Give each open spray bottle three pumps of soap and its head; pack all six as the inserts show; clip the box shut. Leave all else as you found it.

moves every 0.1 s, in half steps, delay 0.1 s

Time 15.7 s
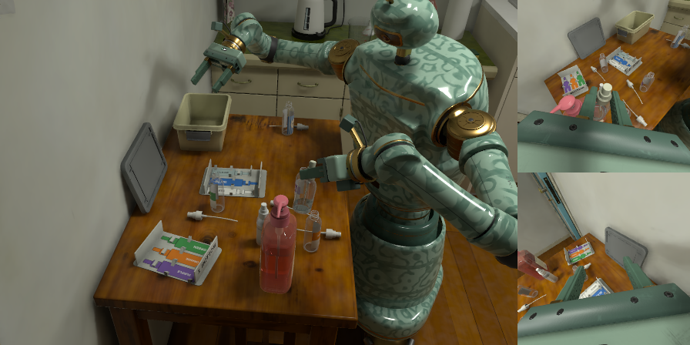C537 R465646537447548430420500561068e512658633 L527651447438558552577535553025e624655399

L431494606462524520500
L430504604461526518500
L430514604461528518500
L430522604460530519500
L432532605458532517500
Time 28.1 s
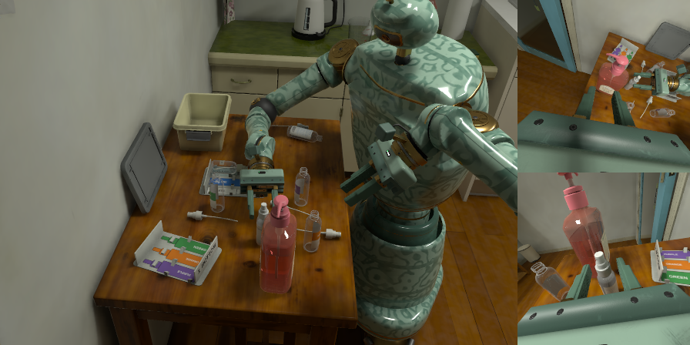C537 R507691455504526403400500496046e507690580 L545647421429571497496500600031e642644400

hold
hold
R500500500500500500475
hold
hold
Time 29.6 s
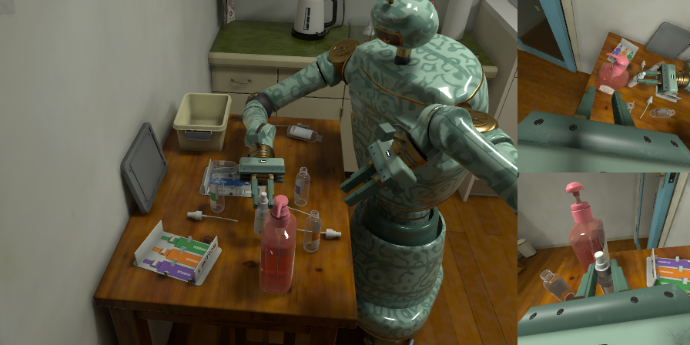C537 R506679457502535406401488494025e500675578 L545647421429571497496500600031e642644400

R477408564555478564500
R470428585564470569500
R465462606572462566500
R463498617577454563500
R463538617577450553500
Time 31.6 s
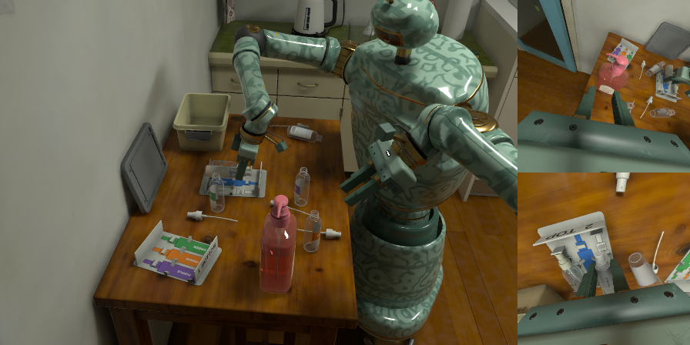C537 R490700507474597502492500400025e496629576 L545647421429571497496500600031e642644400

R503522500500498500500
R504538502
R504548502500498500500
R503548500
R502540499
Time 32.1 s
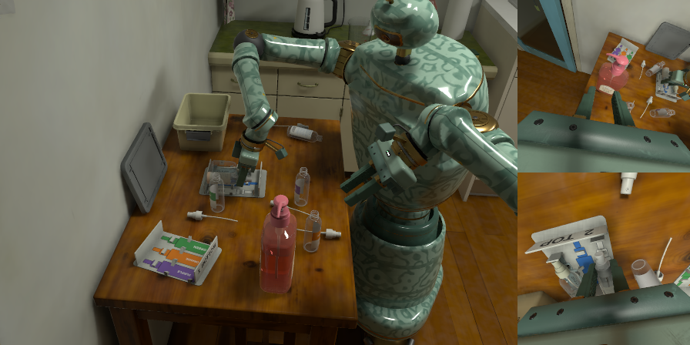C537 R491707507474597502493500400025e495633575 L545647421429571497496500600031e642644400

R502526499
R501512502
R501504502
hold
hold
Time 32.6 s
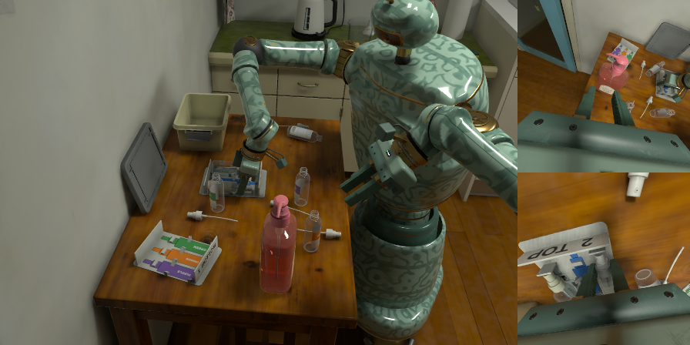C537 R491713507474596502494500400025e495636574 L545647421429571497496500600031e642644400

hold
R501500502499500498510 L501498502500500500537
R501500502499500498506
hold
hold
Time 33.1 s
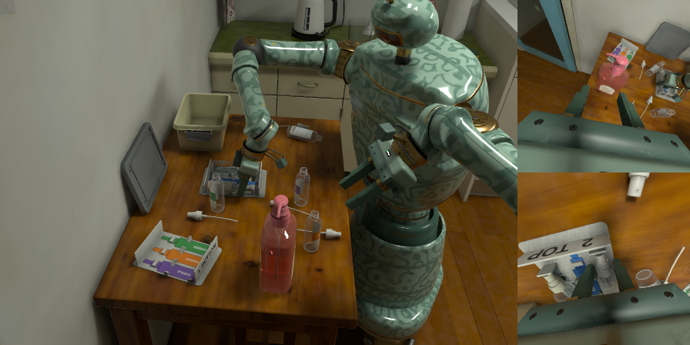C537 R491714507474597501494500400031e495637574 L545647421429571497496500600066e642644400

R500494500 L497504507494504499500
R500484500 L492512520487512495500
R502468499 L484524543474528491500
R504450499 L475540567460544485500
R504430499 L466550586449556480500
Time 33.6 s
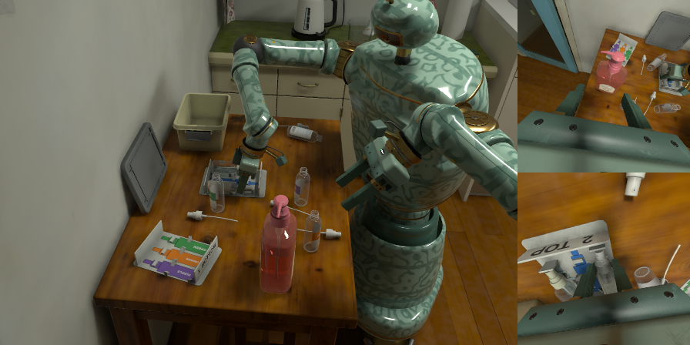C537 R491709507475597501494499400031e495633575 L542651427432573497510513599068e633645399

R503416500 L463554596445562478500
R501406502 L462556598445568478500
R501398502 L462556598448570478500
R500394500 L462556598449572477500
R500392500 L463556600452574478500
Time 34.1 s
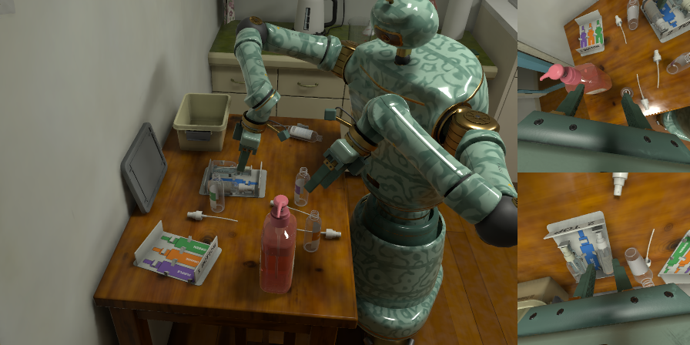C537 R491686507474597501494499400031e499619578 L532665452446584495566546559068e603640403

R500390500 L463554600455576475500
R500390500 L463554600458576476500
R500390500 L463554600461578476500
R500390500 L463554600465580476500
R502390499 L463554600469582473500
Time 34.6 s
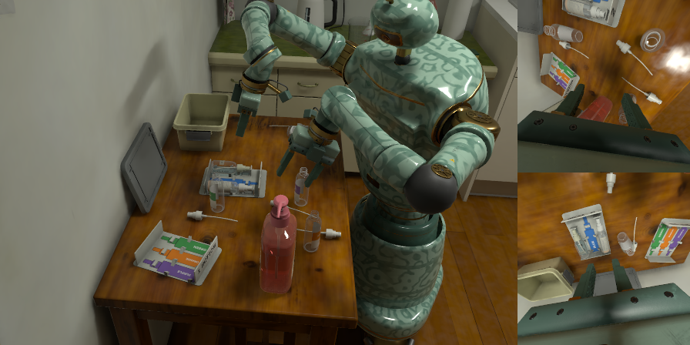C537 R491660507475597501494500400031e505607579 L523679475460591492591540491068e580635416

R500392500 L463552600471584474500
R501396502 L463552600474582474500
R501402502 L465548596478578476500
R500418500 L472540581483566480500
R500442500 L480528558490548485500
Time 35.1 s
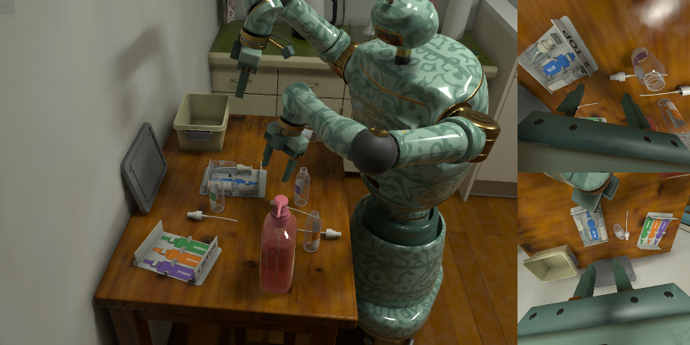C537 R491633507475597501494500400031e515593577 L514693500476597490564508423068e559632441

R500468500 L489514533497528492500
R502488499 L495504513500512497500
R502496499
hold
hold
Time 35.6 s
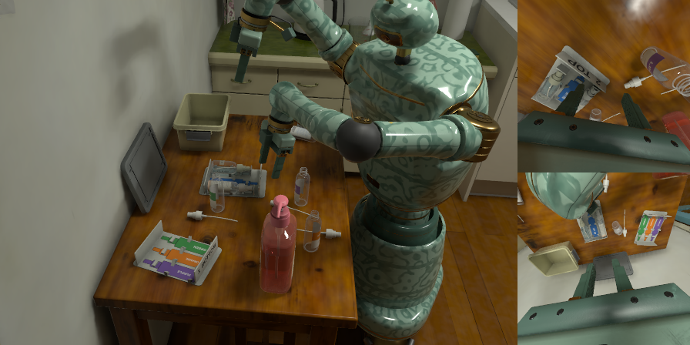C537 R491625507475597502494500400031e518590575 L511697508481598490543499410068e555633451

B500501498
B499503491
B497506480
B496509470
B494512460
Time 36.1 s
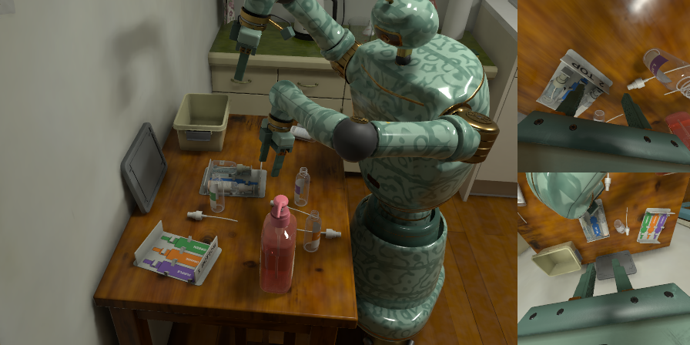C537 R491625512475597503488500401031e522590579 L511697513481598492539500408068e552633453

B493514450
B492517442
B492520435
B491522429
B491523424
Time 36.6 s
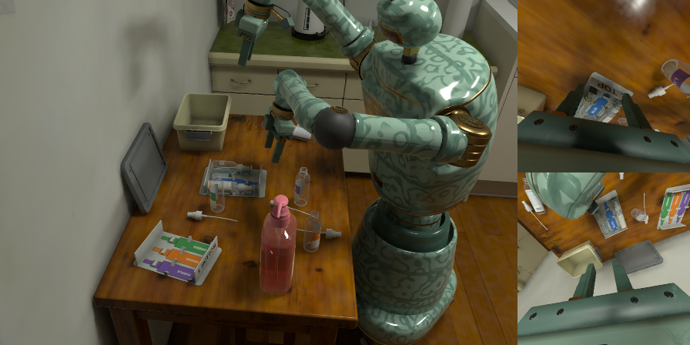C537 R494625533476597508470500405031e535590591 L513697529480598495521500402068e544633461

B490524420
B490524417
B490525416
B490525417
B490524420
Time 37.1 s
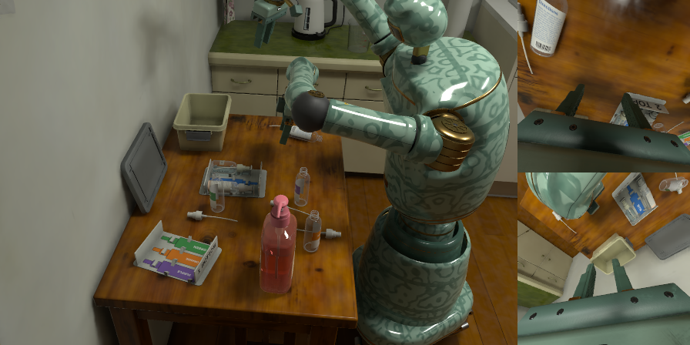C537 R507625563479597514443500418031e562590606 L524697554479598501491500400068e533633480

R502498499501500502500 B490523423
B491522428
B491520433
B492518441
B493515449
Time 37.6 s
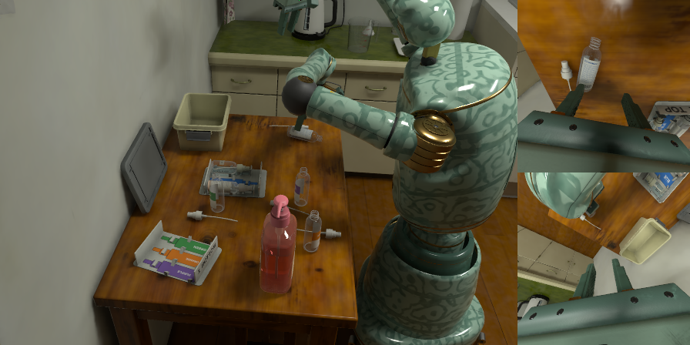C537 R525625585483597520424500435031e590590613 L539697572480598507465500406068e528633499

B495512458
B496510468
B497507478
B498503488
hold
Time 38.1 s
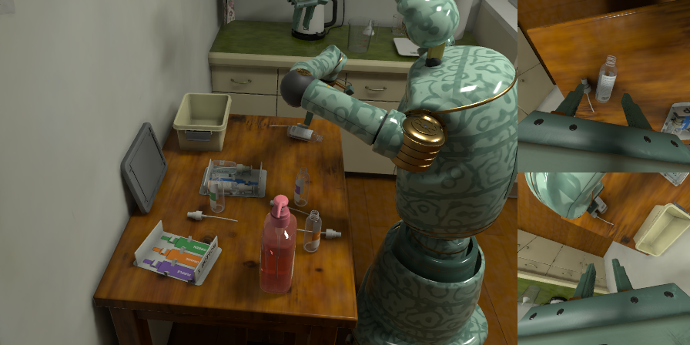C537 R535625594486597522416500446031e606590613 L548697580481598510454500411068e528633510

hold
hold
hold
hold
L500500500
L496508498500498500500
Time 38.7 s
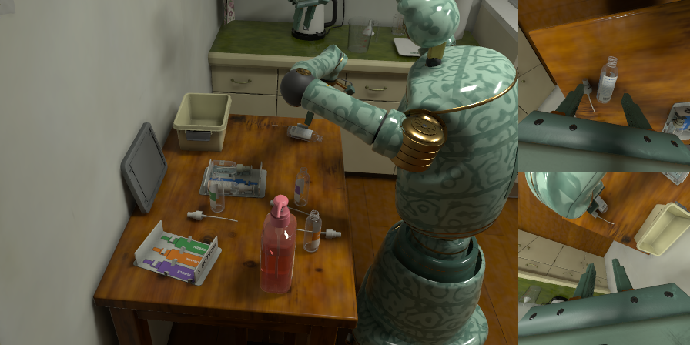C537 R535625595486597522416500446031e606590614 L548697580481598510454500411068e528633510

L489518495500494500500
L484532494500492500500
L484546494500492500500
L488554497500494500500
L494556499
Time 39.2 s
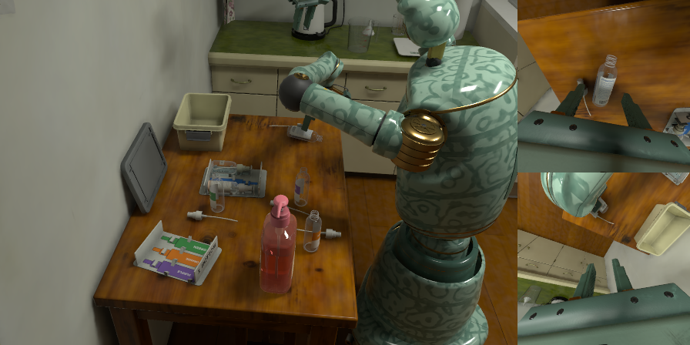C537 R535625594486597522416500446031e606590614 L545704579481598508458500409068e527637509

L498546501
L500534500
L500520500
L502510499
L502504499
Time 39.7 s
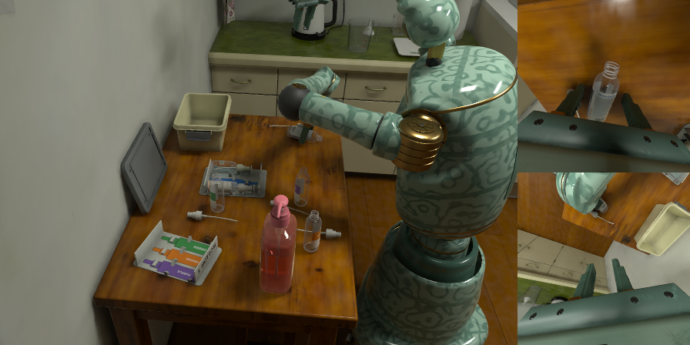C537 R535625594486597522416500446031e606590614 L544715579481598508459500409068e526643510

hold
hold
hold
L500498500500500500465
hold
hold
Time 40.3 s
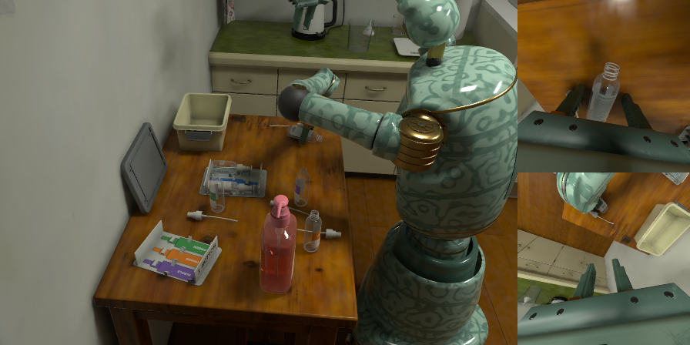C537 R535625594486597522416500446031e606590614 L544716579481598508459500409056e526644510

hold
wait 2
L502492499
L502482499
L502458499
L502430499
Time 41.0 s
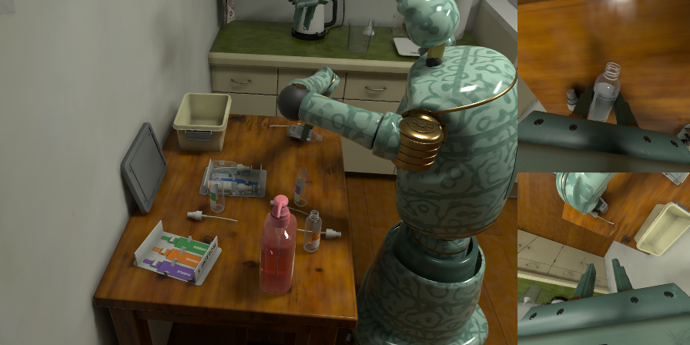C537 R535625594486597522416500446031e606590614 L544714579481598508459500409037e526643510

L502402499e501446492
L502384499
L502378499
L502376499
L503394498
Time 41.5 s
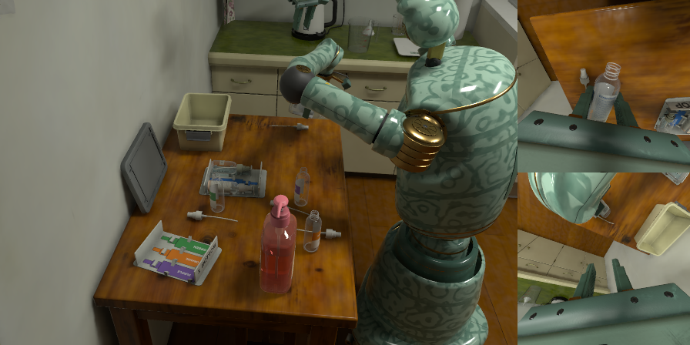C537 R535625594486597522416500446031e606590614 L544686579481598508459500409037e528623507

L503424498
L502456499
hold
L500496500
L500500500
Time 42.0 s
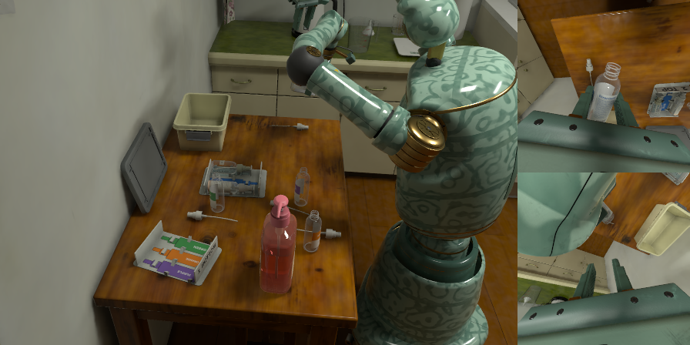C537 R535625594486597522416500446031e606590614 L544672579481598508459500409037e531617506

hold
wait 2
B499504500
B497511500
B496519500
B494526501
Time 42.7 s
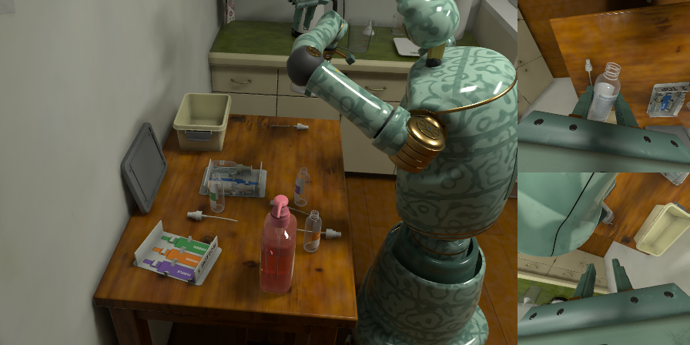C537 R535625593486597522416500446031e606590612 L543672577481598508459499409037e530617504

B492533501
B490540501
B489546501
B488551502
B487556502
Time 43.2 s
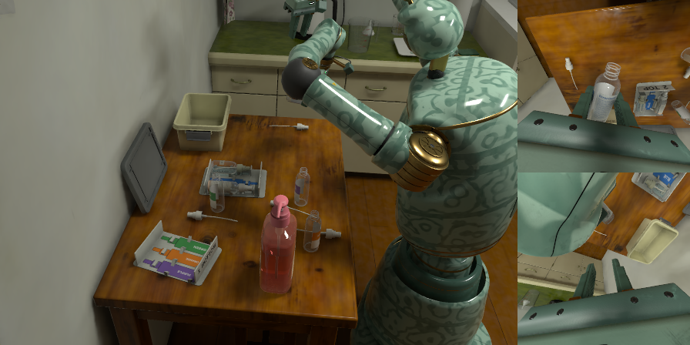C537 R530625574486597522416500445031e601590593 L539672558481598508460500408037e526617485

B486559501
B485561501
B485562502
B485562502
B485562501
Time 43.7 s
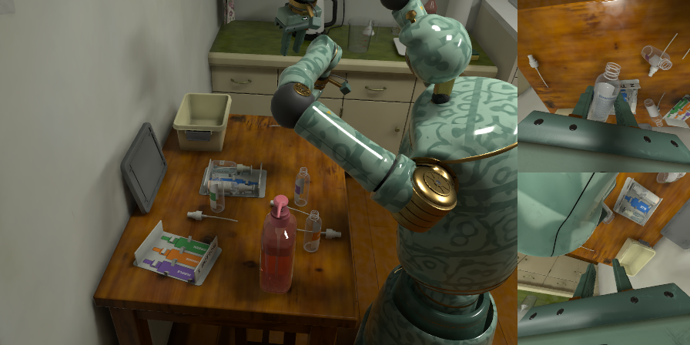C537 R523625542485597522417500445031e594590562 L532672527481598508460500408037e519617454

B485560501
B486557502
B488552502
B489548501
B490543501
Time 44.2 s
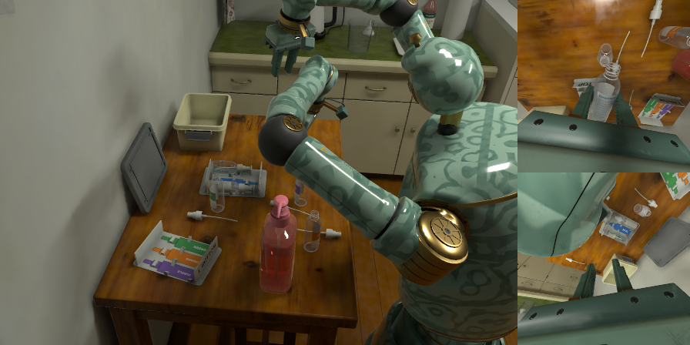C537 R515625508485596522417500444031e586590526 L524672493481598508461500408037e512617417

B491536501
B493529501
B495522500
B497514500
B498506500
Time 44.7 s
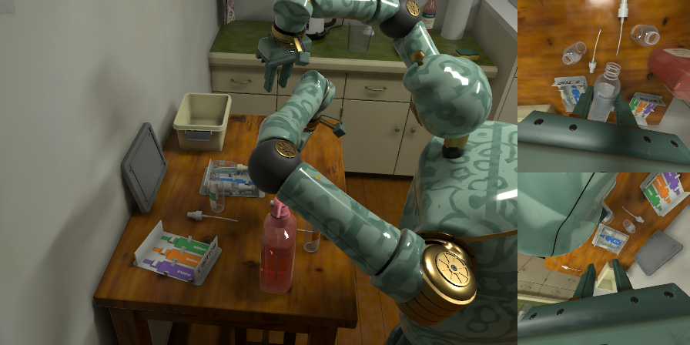C537 R512625492485596522417500444031e583590513 L521672477481598508461500408037e509617404

hold
hold
hold
hold
hold
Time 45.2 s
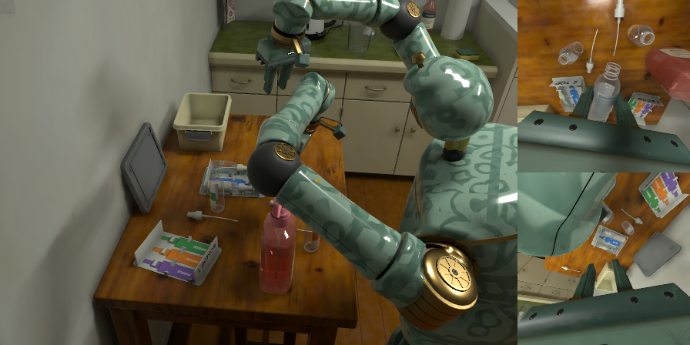C537 R512625491485597522417500444031e582590511 L521672475481598508461500408037e509617403

hold
R503492493494510499469 L488494494506494491500
R503484483487522499500 L472490485513486476500
R503478463476540497500 L448486466521474460500
R506480447465556496500 L429488450526464450500
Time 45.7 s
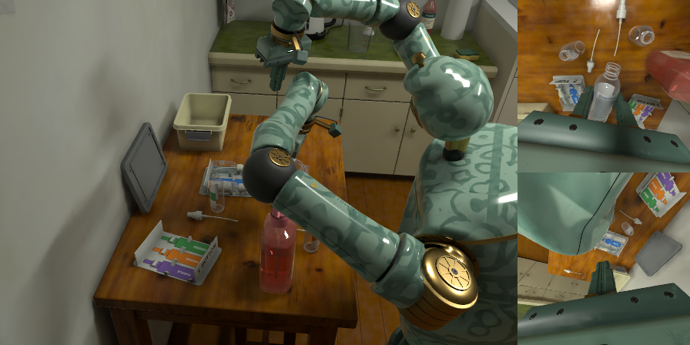C537 R512623489488598517411497454000e581589509 L517670474491599513468509406037e503621394

R506490429459570490500 L421496431525456445500
R506504419457576484500 L423506417522452448500
R506522412459576480500 L434512405515452452500
R506534409463574475500 L447518395510452456500
R507546407465570471500 L461520388507454458500
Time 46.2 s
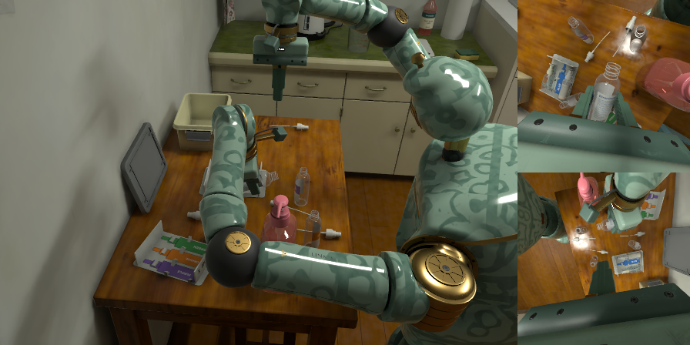C537 R514624469501599485401503517000e573596509 L498671453525590536518532407037e493640360

R506552402467568467500 L473520384504456460500
R506554402470566462500 L490516379499458461500
R506554402473564458500 L509514378498460462500
R505552403472564454500 L531510382495464462500
R504552406472562451500 L548504392493468463500
